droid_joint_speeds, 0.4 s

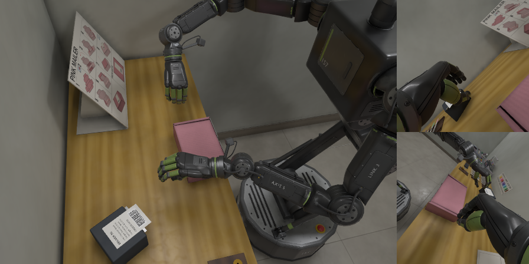R joints 82 42 -92 73 127 -62 -71, 536 -163 904, 0 11 -99, 4 99 11, 0, tips 15 38 125, 21 52 126, 4 51 126, -12 52 122, -28 53 109. L joints 26 24 -35 94 -7 -30 34, 630 121 881, 67 -10 -73, -69 28 -67, 30, tips 15 -25 124, 21 -70 125, 4 -70 125, -12 -70 122, -27 -72 109. Torso joints 413. Base. Camera 688 620 1680, -17 -62 -77, -97 23 4

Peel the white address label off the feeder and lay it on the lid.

[0.00, 0.00, 0.00, -0.01, 0.00, 0.00, 0.00, 1.00, 0.000, 0.013, -0.006, -0.001, -0.009, -0.003, 0.000, -0.005, -0.002, 0.000, 0.000, 0.000, 0.000, 0.000, 0.000, -0.36, -0.68, 0.63, -0.13, -1.25, 0.14, 0.46, 0.69, 0.000, 0.000, 0.000, 0.000, 0.000, 0.000, 0.000, 0.000, 0.000, 0.000, 0.000, 0.000, 0.000, 0.000, 0.000, 0.002, 0.000, 0.000, 0.000]
